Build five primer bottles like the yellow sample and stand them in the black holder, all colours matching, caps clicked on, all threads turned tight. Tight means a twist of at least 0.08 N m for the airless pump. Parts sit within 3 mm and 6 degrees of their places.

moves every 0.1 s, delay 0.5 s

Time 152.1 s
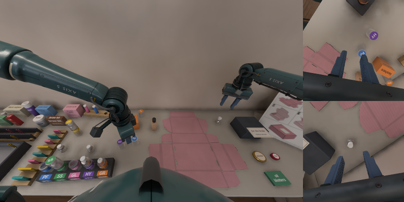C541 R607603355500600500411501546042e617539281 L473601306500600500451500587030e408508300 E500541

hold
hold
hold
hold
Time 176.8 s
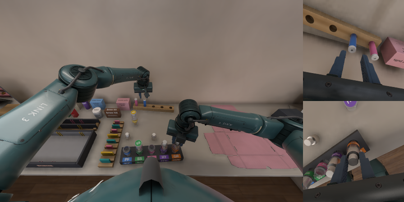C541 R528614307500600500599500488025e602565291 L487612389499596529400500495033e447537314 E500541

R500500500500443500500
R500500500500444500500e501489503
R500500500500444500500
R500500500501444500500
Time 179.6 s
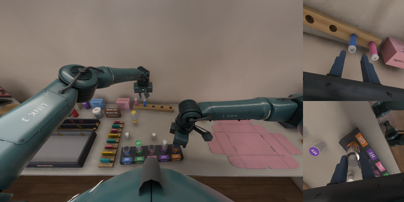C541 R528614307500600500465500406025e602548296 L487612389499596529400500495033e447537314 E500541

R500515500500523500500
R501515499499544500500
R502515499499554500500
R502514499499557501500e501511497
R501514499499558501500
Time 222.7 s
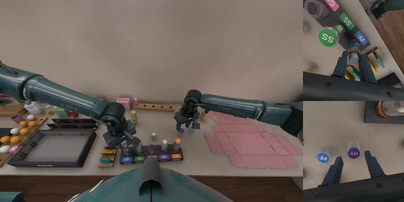C541 R542623332500600500405500469048e604555293 L469613303500600500436500424024e402524302 E500541

L500500500501447500500
L500500500500446500500e499503500
L500500500500447500500
L500500500501447500500
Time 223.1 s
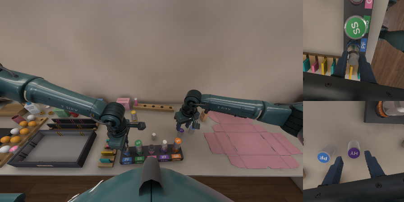C541 R542623332500600500405500469048e604555293 L469613303500600500498500400024e401525302 E500541

L500500500501447500500e499504500
L500500500501447500500
L500500500500450499500
L500501500500467499500
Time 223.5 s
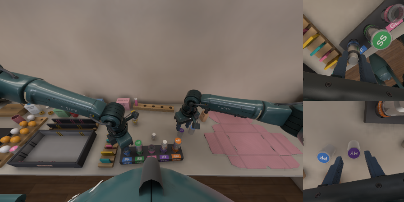C541 R542623332500600500405500469048e604555293 L469613303500600500574500433024e401527302 E500541

L500500500
hold
L500500500500500501488
L500500500
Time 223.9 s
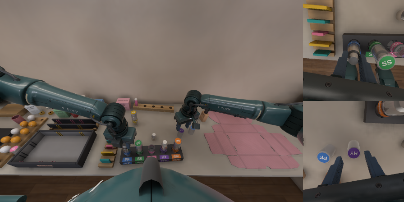C541 R542623332500600500405500469048e604555293 L469614303500600500600500501024e399529302 E500541

L500500500500500500500
Le501496500
hold
hold
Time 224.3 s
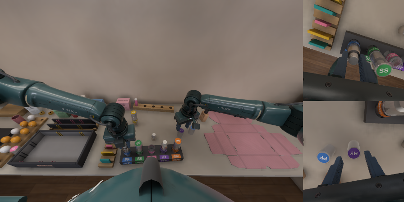C541 R542623332500600500405500469048e604555293 L469614303500600500599500513024e399530302 E500541

L500508500
L500514500500504500500
L499515500500522500500
L498514500499541501500
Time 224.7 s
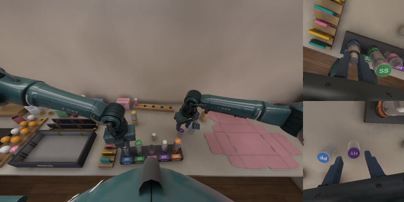C541 R542623332500600500405500469048e604555293 L469614303500600500599500513018e400529302 E500541

L498513500499550501500e506500503
L498513500499553501500e506499503
L498513500499554500500e504501502
L498513500499553500500e504502502
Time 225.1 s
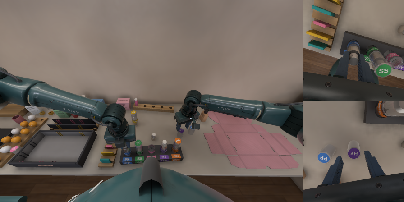C541 R542623333500600500405500469048e604555293 L469615304500600501600500507019e400530303 E500541

L498513500499554501500e505502503
L499513500499553501500e504502503
L498513500499553501500e505501503
L498513500499554501500e504501503
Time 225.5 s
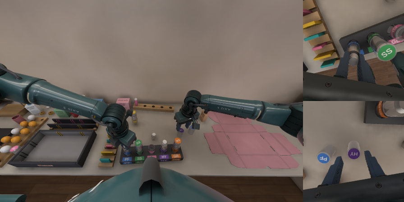C541 R542623333500600500405500469048e604555293 L469615304500600501574501433018e401527303 E500541

L498513500499554501500e506501504
L498513500499554501500e507501504
L498513500499553501500e507501504
L498513500499554501500e504502503
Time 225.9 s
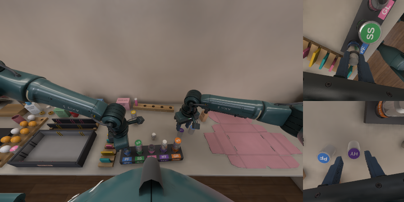C541 R542623332500600500405500469048e604555293 L469614304500600500507500400018e402524303 E500541

L498513500500554501500e504502503
L498513499500554501500e507502504
L498513500499553501500e505505504
L498513500499554501500e497514502
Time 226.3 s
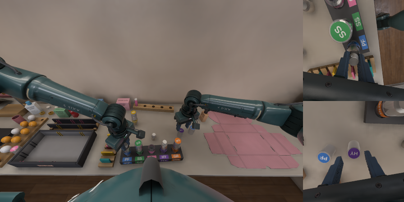C541 R542623333500600500405500469048e604555293 L469615304500600500436500423018e404522304 E500541

L498513499499554501500
L498513499499553501500
L498513499499553501500
L498512500499554501500
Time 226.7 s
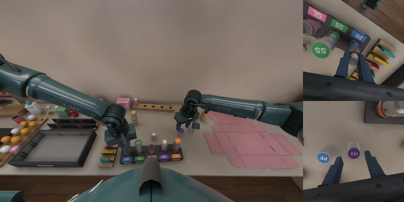C541 R542623333500600500405500469048e604555293 L469615304500600500401500489018e405521304 E500541

L497512499499554501500e505500503
L498512499499552501500e507499504
L498512499500533501500
L497512500500514501500
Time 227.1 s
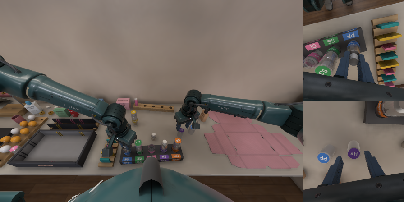C541 R542623332500600500405500469048e604555293 L469615304500600500415500553018e404522304 E500541

hold
L497512500499502501500
hold
hold
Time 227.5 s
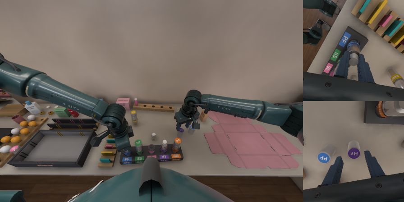C541 R542623333500600500405500469048e604555293 L469615304500600500470500595018e405520304 E500541

R499518501 L498506499
R499535501 L498501499
R499537501 L498500499
R500524501 L498500499
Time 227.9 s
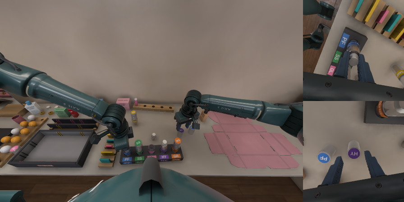C541 R542623333500600500405500469048e604555293 L469615304500600500476500597018e405520304 E500541

R500512500
R500505499 L499500500
R500501500
R500500500500500500482 L499500500500500500512
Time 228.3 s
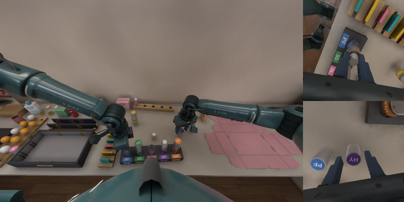C541 R542633332500600500405500469048e603559292 L469615303500600500476500597018e405519303 E500541

R500500500
L500500500
L501500500500500501500
R500498500 L501498500
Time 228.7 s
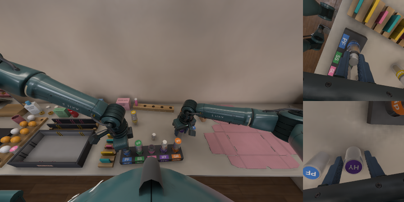C541 R542637332500600500405500469048e602561293 L469615303500600500476500597018e405520303 E500541

R500487500 L500485500500499500500
R500472500 L500472501500498499500
R500459500 L501472505501492498500
R500452500 L501482512501486497500
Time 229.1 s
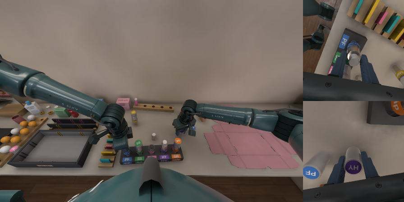C541 R542637332500600500405500469033e602561293 L469615303500600500476500597030e405520303 E500541

R500449500500497499500 L501489523501482497500e495495495
R498450498500493499500 L501492533501481496503e498498497
R492456492499489500500 L501495544502482496500e501502501
R485465485499485500500 L501496551503483497500
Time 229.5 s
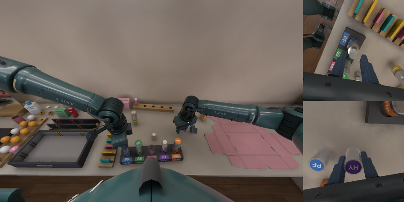C541 R542626332500600500405500469033e604556293 L469606304501600501471500596030e402515300 E500541

R474475477500483500500 L501498554503483497500
R467486469500484500500 L501500552502483497500
R463494465499487500500 L501500549503483497500
R462498465500489500500 L500500546504483498500e514504509
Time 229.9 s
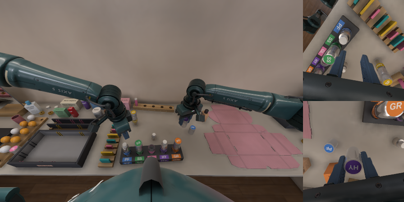C541 R541608332500600501407501463033e605549293 L470602314505600503450500587033e401514299 E500541

R463501466500488500500 L500500546504482498500e517504510
R466504468500487500500 L501500547504482498500e517506510
R477510479499489500500 L501500547504482498500e519509511
R489514490499493500500 L500500548504482498500e521510511
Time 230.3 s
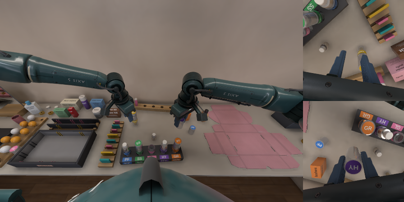C541 R528598319500600500419500441033e600545298 L471602339508599508428501569033e404518302 E500541

R498511498500496500500 L500501552504483498500e526512512
R500505500 L501503554504483499500e531518513
R500501500500500501500 L500505549505483499500e533518513
L500508542505482499500e531520510
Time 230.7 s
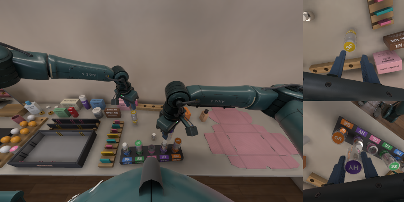C541 R514600307501600500430500428033e589547305 L471602359508599515412500548033e412521307 E500541

L499510533505482500500e527518506
L499514523505483500500e523515505
L499518514504486500500
L499520507503490500500
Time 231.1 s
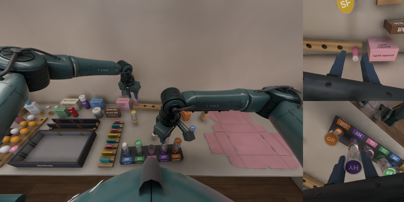C541 R513602307500600500433500426033e588548305 L472602378506598521404500527033e421525310 E500541

L500513502502495500500
L500505500501498500500
hold
L500500500
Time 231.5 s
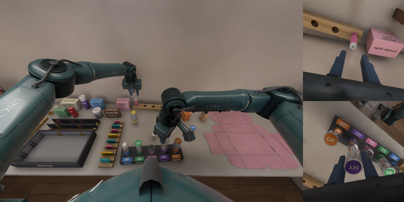C541 R513603307500600500433500426033e588549304 L472609391500596528400500500033e434534314 E500541

hold
R500501500
R500507500501500500500
R500513500
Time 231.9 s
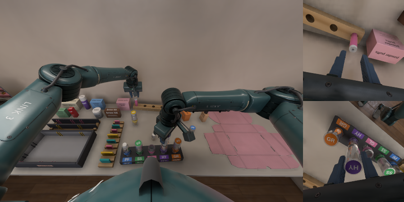C541 R513603307500600500433500426033e588549304 L472612392499596530400501495033e435536314 E500541

R500517500501500500500
R500518501
R500518500
R500517500
R500517500
R500515500
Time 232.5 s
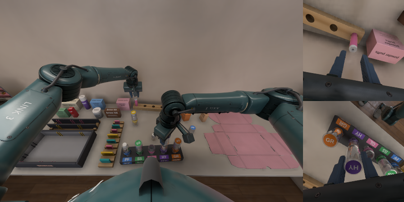C541 R513606307500600501433501426033e588551304 L472612392499596530400501495033e435536314 E500541

R500509500
hold
hold
R500503500500500500490
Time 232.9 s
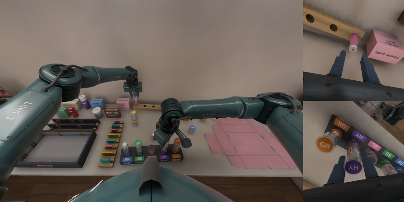C541 R513613307500600501433501426033e588554304 L472612392499596529400501495033e435536314 E500541

R500505500
R500508500
R500510500
R501511500
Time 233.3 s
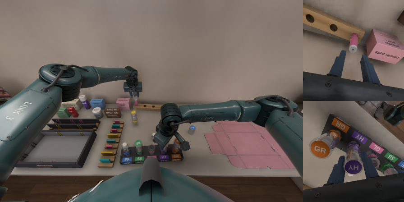C541 R513617307500600502433501426034e588556303 L472612392499596530400501495033e435536314 E500541

R501512501
R501513500
R501511500
R502505499
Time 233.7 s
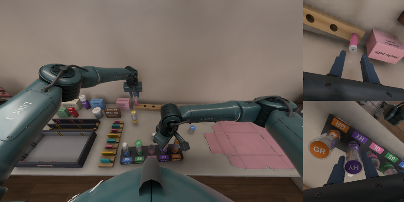C541 R513618307500600502433501426034e588556303 L472612392499596530400501495033e435536314 E500541

R502498499
R502494499
R501492500
R501494500
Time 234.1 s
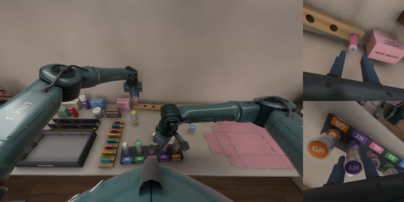C541 R513618307499600502433501426034e588557304 L472612392499595530400501495033e436536314 E500541

hold
hold
hold
R501504500 L501511502500500501494
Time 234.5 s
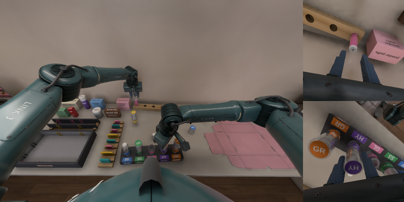C541 R513616307499600502433500426034e589555303 L472612392499596529400501495033e435536314 E500541

R501508500 L502521505
R501507500 L502522504
L501514502
L500506500
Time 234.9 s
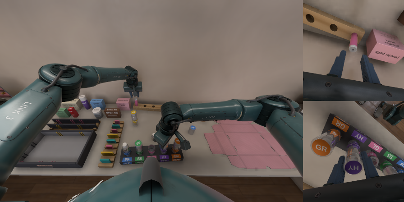C541 R513616307499600502433500426034e589555303 L472612392499596530400501495033e435536314 E500541

L500502500
hold
R501501500500500499510 L500501500500500500488
R501501500500500499508 L500500500
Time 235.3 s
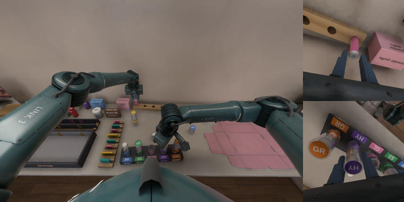C541 R513618307499600501433500426034e589556303 L472619393498596529400500495027e439542314 E500541

hold
hold
R500491500 L500491500
R500476500 L500476500
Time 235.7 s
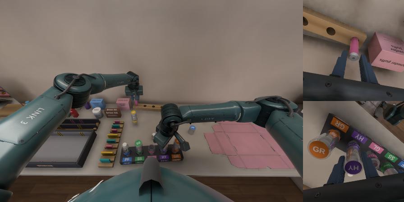C541 R513618307499600502433501426035e589556303 L472620393498596530400500495021e440543314 E500541

R504467504500504500500 L500460501
R511470512500511500500 L500450500
R522479523499515500500 L501447499500497499500
R532488534499515500500 L501451498500491499500
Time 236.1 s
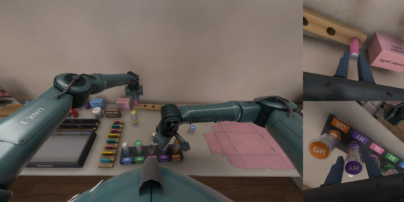C541 R513618307500600501433501426042e588556303 L472620393498596529400500495019e440543314 E500541

R538493541500514500500 L502459492499486500500
R539497542500513500500 L505469483499483500500
R540499542500513500500 L509477472500481500500e495468491
R540500542500514500500 L512483461500481500500
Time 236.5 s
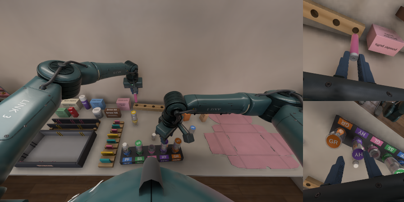C541 R517606310500600502426501433042e591551303 L472603393498595530400500495019e437534314 E500541

R537500539500513500500 L515488453500482500500
R531499533500511500500 L516494449500483500500
R521499523500508500500 L517498447500483500500
R509500511 L518500446499482499500
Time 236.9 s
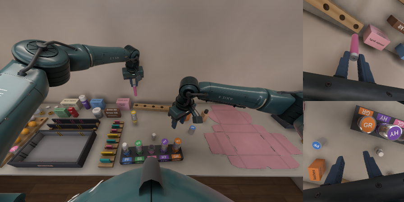C541 R534603329500600500413500451042e602547296 L474586386492596528404500471019e434519311 E500541

L519500445499482499500e509478490
L519500446499482500500
R500500499 L519500446500481500500
L519501445500481499500
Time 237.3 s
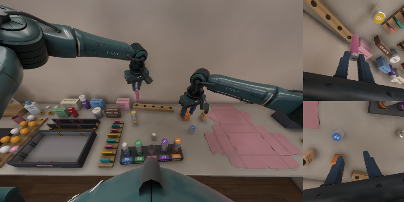C541 R548603342500600500406499466042e605547294 L480582365484595526415500448019e432506307 E500541

L519501445500482499500
L519502445499484500500e520486490
L518504447499484500500e523487490
L517508450500483500500e523491491
